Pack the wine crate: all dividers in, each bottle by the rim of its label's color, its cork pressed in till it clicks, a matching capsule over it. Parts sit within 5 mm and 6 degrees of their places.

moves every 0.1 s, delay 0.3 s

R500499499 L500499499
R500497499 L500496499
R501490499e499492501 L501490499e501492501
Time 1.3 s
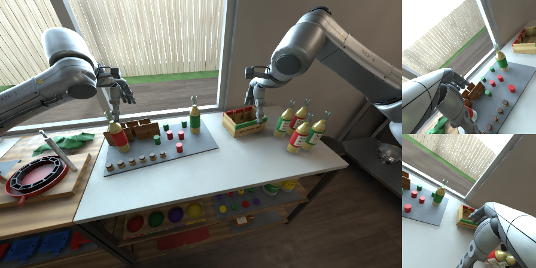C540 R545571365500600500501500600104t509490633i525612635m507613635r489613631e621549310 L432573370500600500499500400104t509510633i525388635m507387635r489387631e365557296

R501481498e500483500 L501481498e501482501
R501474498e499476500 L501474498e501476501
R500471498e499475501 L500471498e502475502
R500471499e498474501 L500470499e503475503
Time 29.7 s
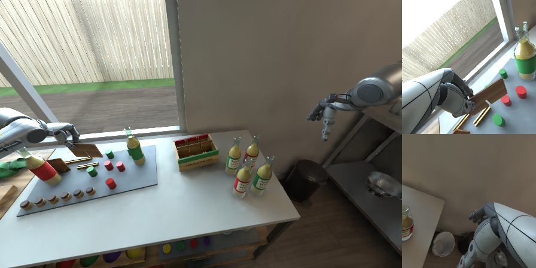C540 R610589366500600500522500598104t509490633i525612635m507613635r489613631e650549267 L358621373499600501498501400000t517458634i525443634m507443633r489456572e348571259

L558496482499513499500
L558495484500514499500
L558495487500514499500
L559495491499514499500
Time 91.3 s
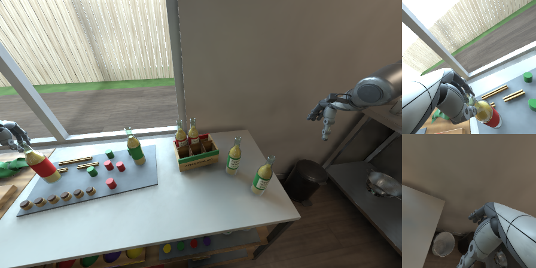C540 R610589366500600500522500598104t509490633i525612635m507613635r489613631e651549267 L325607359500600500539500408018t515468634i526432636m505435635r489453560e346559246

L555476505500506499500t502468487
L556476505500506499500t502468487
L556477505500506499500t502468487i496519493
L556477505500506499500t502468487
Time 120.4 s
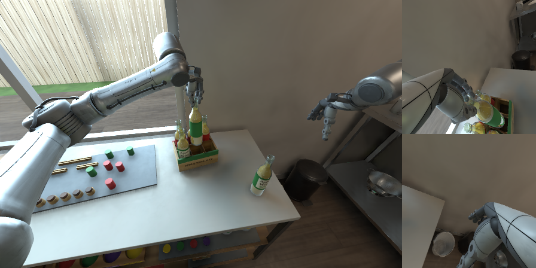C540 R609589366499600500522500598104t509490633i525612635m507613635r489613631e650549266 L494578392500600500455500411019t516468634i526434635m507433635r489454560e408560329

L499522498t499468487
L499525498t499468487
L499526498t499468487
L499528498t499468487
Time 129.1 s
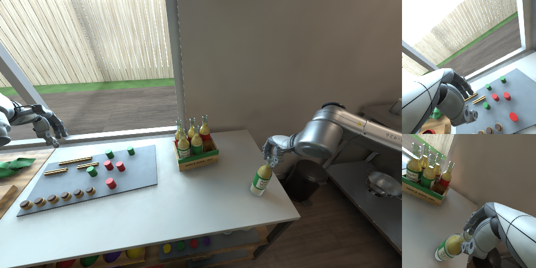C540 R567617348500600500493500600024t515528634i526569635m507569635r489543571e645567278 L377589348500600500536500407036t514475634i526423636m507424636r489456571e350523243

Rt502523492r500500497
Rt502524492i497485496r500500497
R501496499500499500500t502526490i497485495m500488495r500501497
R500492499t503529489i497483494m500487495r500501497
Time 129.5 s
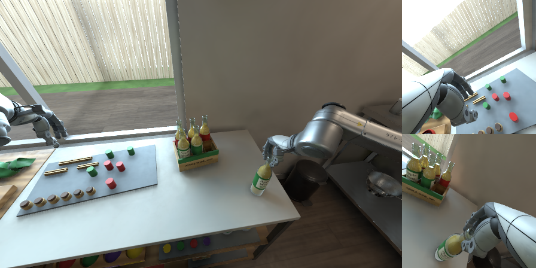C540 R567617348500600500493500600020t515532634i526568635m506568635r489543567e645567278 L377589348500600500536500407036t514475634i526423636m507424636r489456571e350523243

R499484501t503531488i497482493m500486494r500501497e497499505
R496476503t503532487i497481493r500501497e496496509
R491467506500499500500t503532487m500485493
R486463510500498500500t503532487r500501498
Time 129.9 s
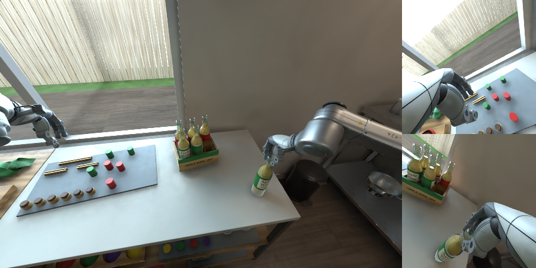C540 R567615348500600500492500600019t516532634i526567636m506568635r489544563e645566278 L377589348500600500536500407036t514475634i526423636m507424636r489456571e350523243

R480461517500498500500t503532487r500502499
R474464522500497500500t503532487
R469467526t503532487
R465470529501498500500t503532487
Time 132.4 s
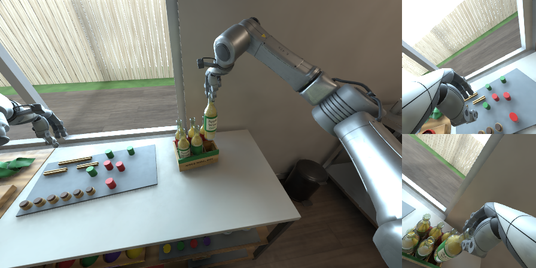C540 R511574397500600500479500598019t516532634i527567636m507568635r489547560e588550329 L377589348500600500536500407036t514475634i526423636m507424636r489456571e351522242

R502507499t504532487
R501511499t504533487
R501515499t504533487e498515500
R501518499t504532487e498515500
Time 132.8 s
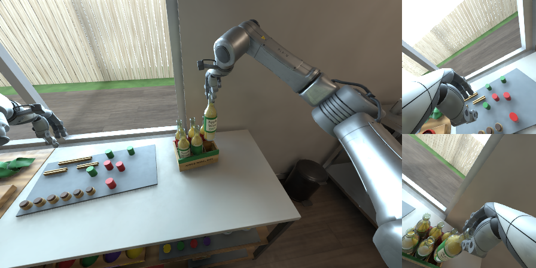C540 R511576397500600500479500598019t516532634i527567636m507568635r489547560e588551329 L377589348500600500536500407036t514475634i526423636m507424636r489456571e351522242

R501520499t504532487
R501520499t504533487
R502521499t505533487
R502522499t505533487i495481493
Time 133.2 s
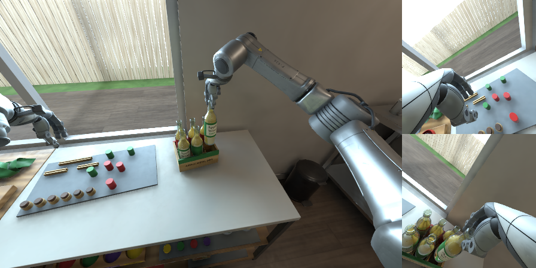C540 R511584398500600500479500598019t516532634i527567636m507568635r489547560e588556329 L377590348500600500536500407036t514475634i526423636m507424636r489456571e351522242

R501525498t505532487
R501528498t505532486i496481492
R502536498t505533486m499486494e499523497
R502529500t505533487
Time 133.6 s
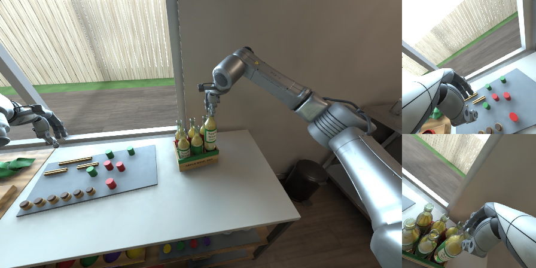C540 R511594398500600500479500598019t516532634i526567636m507568635r489547560e590561328 L377589348500600500536500407036t514475634i526423636m507424636r489456571e351522242

R501523499t505532487
R501518498t504532487
R501513497t504532487
R501509497t504533487
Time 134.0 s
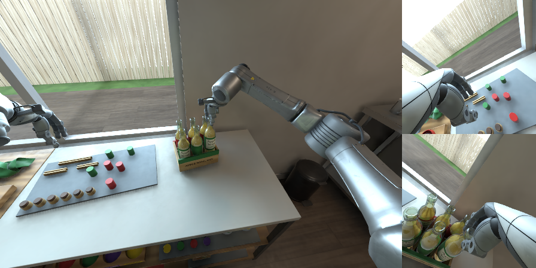C540 R511606398500600500479500598019t516532634i526567636m507568635r489547560e590569326 L377589348500600500536500407036t514475634i526423636m507424636r489456571e351522242

R501504498t504533487
R501502499t504533487
Rt504532487
Rt504533487
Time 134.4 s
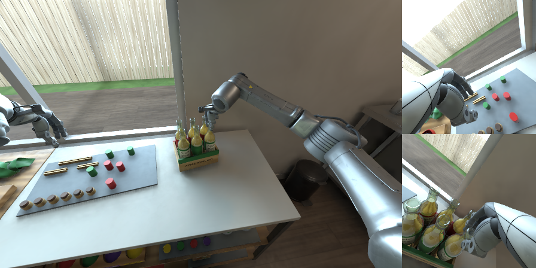C540 R511614398500600500479500598019t516532634i526567636m507568635r489547560e590572326 L377589348500600500536500407036t514475634i526423636m507424636r489456571e351522242

Rt504533487
Rt504533487
R501500499t503525491i497485495m499489495
Rt501509498i499495499m500496499
R501499499t500499500i500501500m500501500
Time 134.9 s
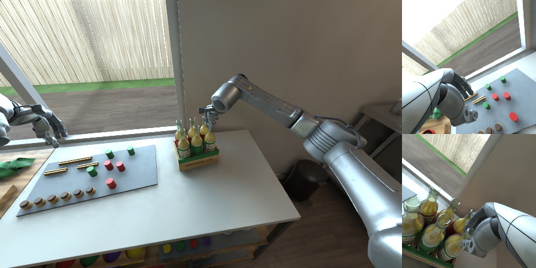C540 R511614398500600500479500598019t516532634i526567636m507568635r489547560e590573326 L377589348500600500536500407036t514475634i526423636m507424636r489456571e351522242

R501499499
Ri500501500m500501500
Rt500500499i500501500m500501500
Rt500498500i500503500m500503500
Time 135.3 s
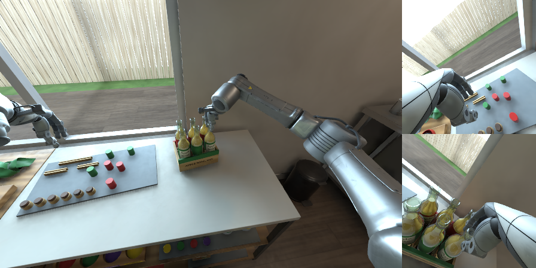C540 R511614398500600500479500598021t515530634i526568636m507568635r489547560e590573326 L377589348500600500536500407036t514475634i526423636m507424636r489456571e351522243

Rt499495500i500507500m500508500r500498503
Rt499495500r500497507
Rm500504500r500497507
R501497499t500499500r500499506 L501500498t500501500i500499500m500498500
R501490498t500501500r500500504 L500508497t499504500i500496500m500496500
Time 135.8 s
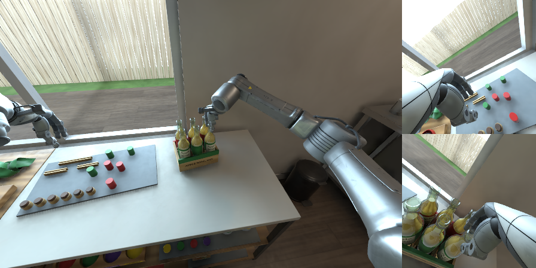C540 R511614398500600500479500598032t514525634i526573636m507574635r489546562e590573326 L377589348500600500536500407036t514475634i526423636m507424636r489456571e351522242

R501481498t500502500r500500503 L499519496i500497500
R501473498 L498533495501499500500i500498500
R504469497e499487503 L497544494t500501500
R515469490r500500501 L496550494501499500500
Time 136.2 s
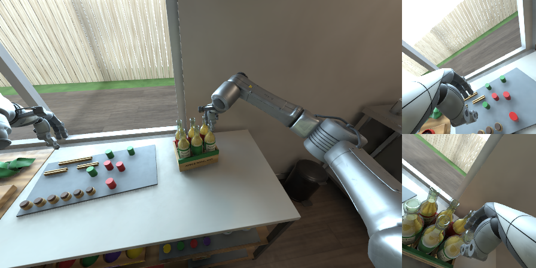C540 R511612398500600500479500598036t514524634i526576636m507577635r489544570e590572326 L377592348500600500536500407040t514477634i526421636m507421636r489456571e350523242

R527472481500501500500 L496553494501499500500
R537479473 L497553494502498501500
R543486469499502500500 L498554493e494549503
R545489468 L497554493501499501500e496550501
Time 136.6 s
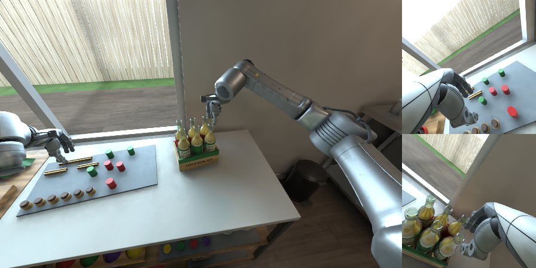C540 R513602397500600500479500598035t514525634i526576636m507577635r489544571e593567326 L376608346500600500538500407043t514479634i526420636m507420636r489456571e348532244

R546491468499501500500e540499475 L496553494501499500500e499551499
R545491468499501500500 L495552494501498500500e501550498
R545491467 L496548495
R543490469499502500500 L498537496501499501500
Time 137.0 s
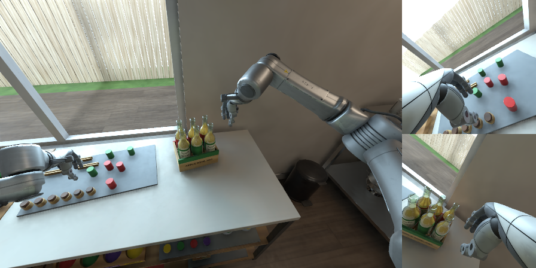C540 R531595384500600501481499598035t514525634i526576636m507577635r489544571e609564319 L373633344499600502539502408043t514479634i526420636m507420636r489456571e345551244

R540492471 L500525497
R532494477 L501512498
R523495484
R512498491
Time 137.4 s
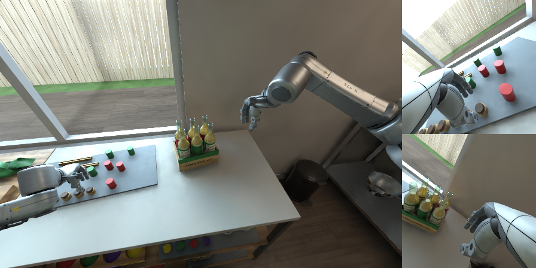C540 R549591372499600501483499599035t514525634i526576636m507577635r489544571e626562306 L372651343499600503541503409043t514479634i526420636m507420636r489456571e346569243

hold
hold
hold
hold
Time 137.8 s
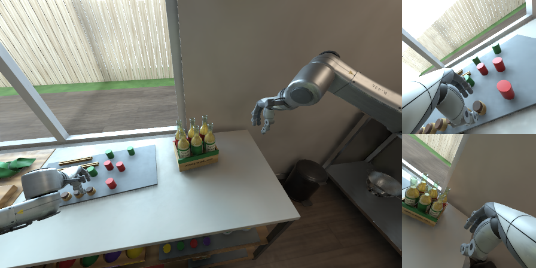C540 R556589366499600501483499599035t514525634i526576636m507577635r489544571e634559298 L372653343498600503541503409043t514479634i526420636m507420636r489456571e346572243

hold
R502499499 L500498499
R502499499 L500498500
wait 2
L501499499
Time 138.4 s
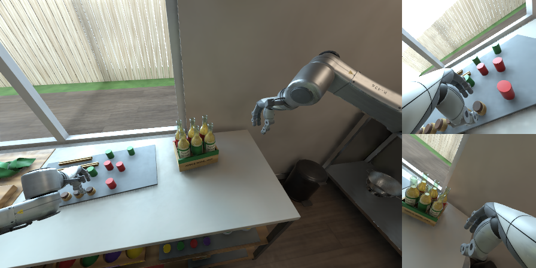C540 R556589366500600500483500599035t514525634i526576636m507577635r489544571e634559298 L372653343499600503541503409043t514479634i526420636m507420636r489456571e346572243

hold
L501503499t501496500i500504500m500504500
L501511499t501495500i500506500m500506500
L501517499t501495500m500506500
L500519499t501495500i500506500m500506500
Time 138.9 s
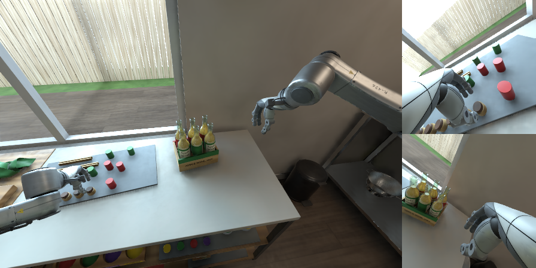C540 R556589366500600500483500599035t514525634i526576636m507577635r489544571e634559298 L372653343499600503541503409043t514479634i526420636m507420636r489456571e346572243

L500514499i500506500m500506500
L501507498t501496500i500506500m500506500
Lt501496500i500506500m500506500
Lt501496500i500501500m500501500
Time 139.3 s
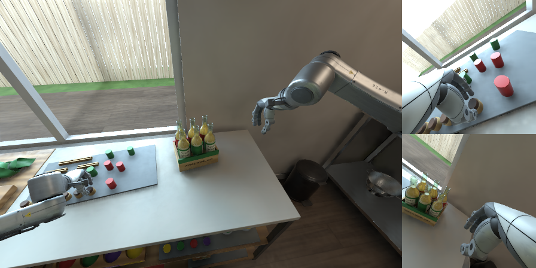C540 R556589366500600500483500599035t514525634i526576636m507577635r489544571e634559297 L372660343499600503541503409029t515473634i526428636m507428636r489456571e347578243

Lt500499500i500502499m500502499
Lt501488497i499508498m500508497r500500498
Lt502477492i498514495m499514494r500500497
Lt503470488i497517494m499517492r500500497
Lt503471489m499517492r500500497
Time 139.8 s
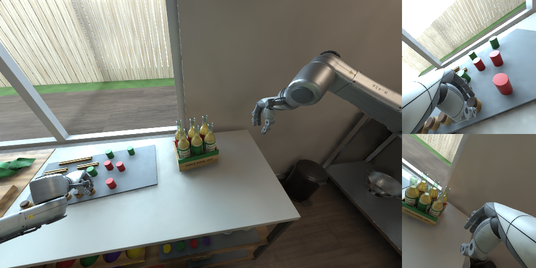C540 R556589366500600500483500599035t514525634i526576636m507577635r489544571e634559297 L372661343499600503541503409023t515470635i526431636m507431636r489456571e348579243

Lt503472489i497518494m499518492r500500497
Lt503472489r500500497
L501493498t502472489r500500497
L501484499t502472490r500499497
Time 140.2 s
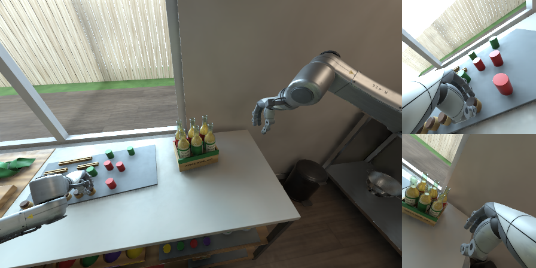C540 R556589366500600500483500599035t514525634i526576636m507577635r489544571e634559297 L372661343499600503541503409019t516467634i526432636m506431636r489456568e348579242

L502471500500501500500t502472489i496516494r500499497
L505461501500503500500t502472489r500499497e494466505
L513456506500506500500t502471489m501517492r500499498
L525457513500507500500t502471489
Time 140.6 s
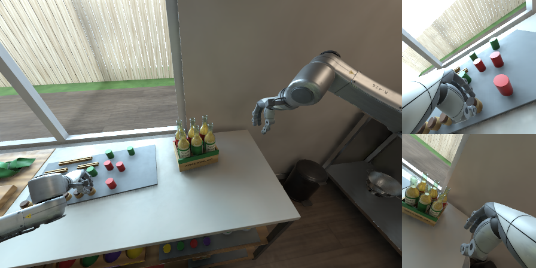C540 R556589366500600500483500599035t514525634i526576636m507577635r489544571e634559297 L372659343498600503541503409018t516467634i527434636m505432636r489456564e347577242

L537462519500507500500t502471489r500498499
L544468522500507500500t502471489
L548474524500507500500t502471489
L548476524500507500500t502471489
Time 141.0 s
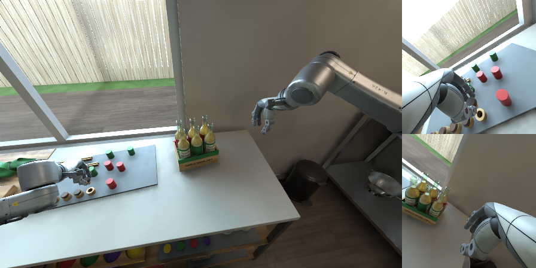C540 R556589366500600500483500599035t514525634i526576636m507577635r489544571e634559298 L377643346499600503535504406018t516467634i527434636m506432636r489454561e346566246

L549476524500507499500t502471489
L549475524500507499500t502471489e516514544
L549476524500507500500t502471489
L548476525500507500500t502471489
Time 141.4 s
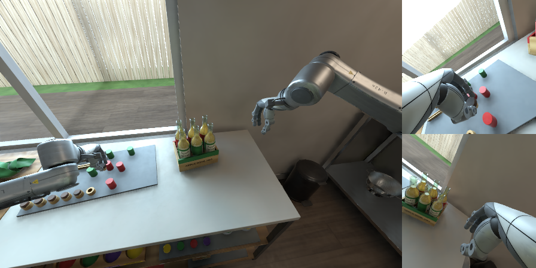C540 R556589366500600500483500599035t514525634i526576636m507577635r489544571e634559297 L395632356499600503526504403018t516467634i527434636m507432636r489453560e349571258

L548476525500507500500t502471489
L548475524501507500500t502471489
L548475524501507500500t502471489
L548476524500506499500t502471489
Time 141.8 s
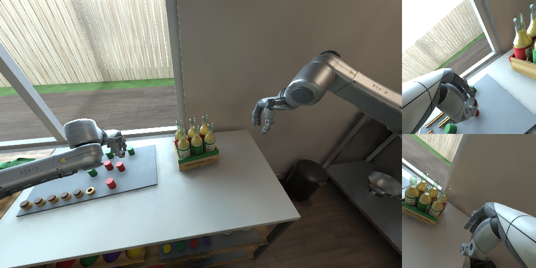C540 R556589366500600500483500599035t514525634i526576636m507577635r489544571e634559297 L415622366500600503516503401018t516467634i527434636m507432636r489453560e356577276

L548476524500506500500t502471489
L548476524501507500500t502471489e536495542
L548475524501507500500t502471489e537491540
L548476524501507499500t502471489e538490537
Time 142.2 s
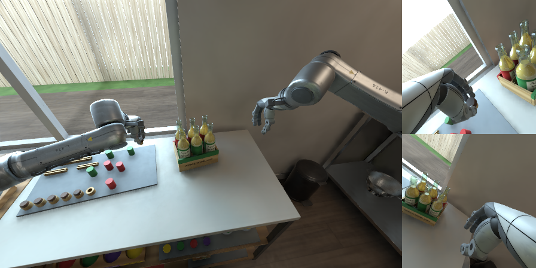C540 R556589366500600500483500599035t514525634i526576636m507577635r489544571e634559297 L435612377500600503506503400018t516467634i527434636m507432636r489453560e368579295

L547476524501507499500t502471489
L547476524501506500500t502471489
L547476524501506500500t502471489
L547476524501507499500t502471489
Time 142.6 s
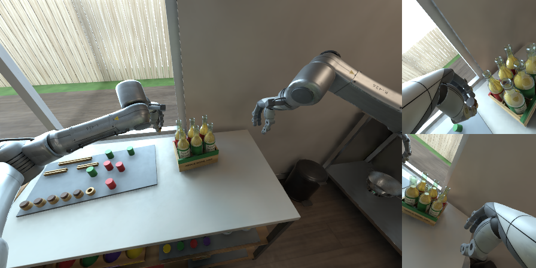C540 R556589366500600500483500599035t514525634i526576636m507577635r489544571e634559297 L455603387500600503497503400018t516467634i527434636m507432636r489453560e382576311

L547476523501507499500t502471489
L546476523501506500500t502471489
L547480524501507500500t502471489
L548486526501508499500t502471489e551482518
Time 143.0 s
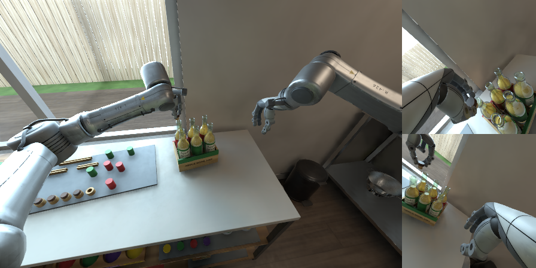C540 R556589366500600500483500599035t514525634i526576636m507577635r489544571e633559297 L475593398500600503487503401018t516467634i527434636m507432636r489453560e400570323

L543502523501507499500t502471489
L533522517501504499500t502471489
L520534510501502499500t502471489
L508532505t502471489
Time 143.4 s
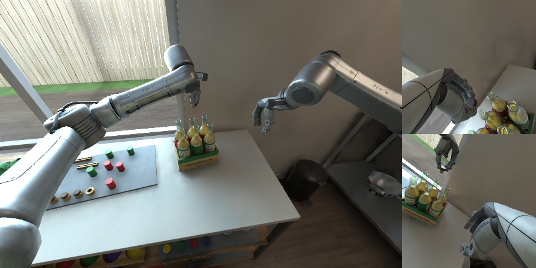C540 R556589366500600500483500599035t514525634i526576636m507577635r489544571e633559297 L492586407500600503478503402018t516467634i527434636m507432636r489453560e419563332

L500522501t502471489
Lt502471489
Lt502471489
L499499499501500500500t502471489i496517494
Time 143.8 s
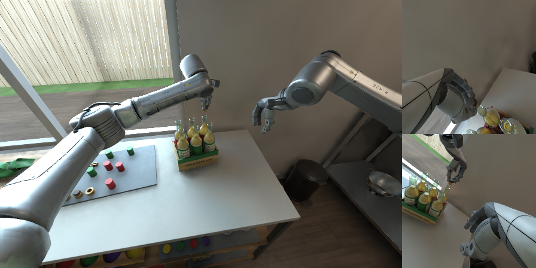C540 R556589366499600500483500599035t514525634i526576636m507577635r489544571e633559297 L505596413500600502473502404018t516467634i527434636m507432636r489453560e429566333

Lt502471489
Lt502471489
L498502498t502471489
L498506498t502471489
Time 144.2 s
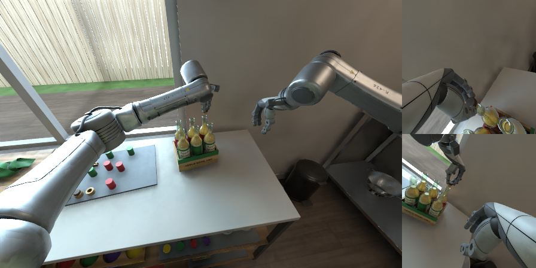C540 R556589366499600500483500599035t514525634i526576636m507577635r489544571e633559297 L505599414501600503473503404018t516467634i527434636m507432636r489453560e429568332

L499509498t502471489
L499509499t502471489
L499507499t502471489
Lt502471489
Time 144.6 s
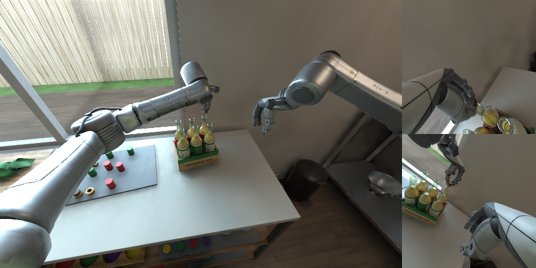C540 R556589366499600500483500599035t514525634i526576636m507577635r489544571e633559297 L505600414501600503473504404018t516467634i526434636m507432636r489453560e429569332

L499500498t502471489
Lt502471489
Lt502471489
Lt502471489
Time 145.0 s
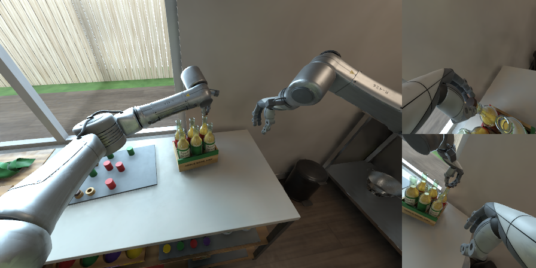C540 R556589366499600500483500599035t514525634i526576636m507577635r489544571e633559297 L505603414501600503473504404018t516468634i526434636m507432636r489453560e429571332

Lt502471489
L498499499t502471489
Lt502471489
L498499498t502471489
Lt502471489
Lt502471489
Lt501478492i497513495m499513494
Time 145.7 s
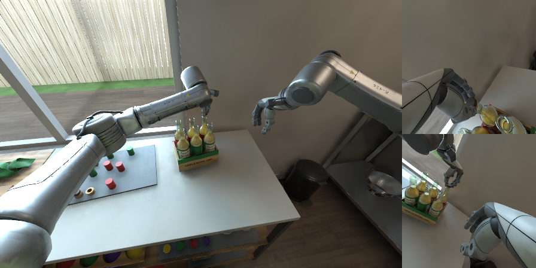C540 R556589366499600500483500599035t514525634i526576636m507577635r489544571e633559297 L505603414501600504473504404018t516467634i526434636m507432636r489453560e429571332

L499502499t500492498i499504499m500505498
L499504499t500501500i500499500m501500500
L499506499m501499500
L498505499i500499500m500499500
L498503498t500499500i500499500m500499500
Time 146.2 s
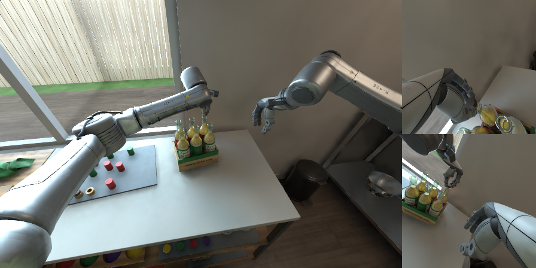C540 R556589366499600500483500599035t514525634i526576636m507577635r489544571e633559297 L505604414501600503473504404020t515469634i526434636m506432636r489453560e429571332

Lt500502500i500497500m500497500
Lt499505499i499493499m500494499r500502503
L499499499r500503507
Lt500502500i499497500m500498500r500503507
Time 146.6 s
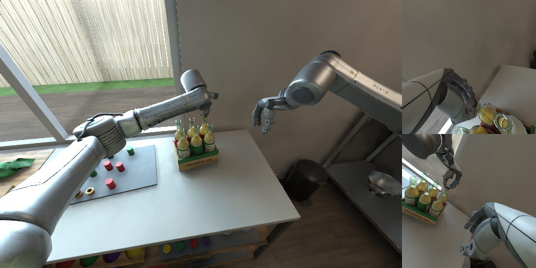C540 R556589366499600500483500599035t514525634i526576636m507577635r489544571e633559297 L504606414501600503473504404024t515470634i527431636m507430636r489453560e428573331

Lt500499501r500501506
Lm500501500r500501504
Lr500500503
hold
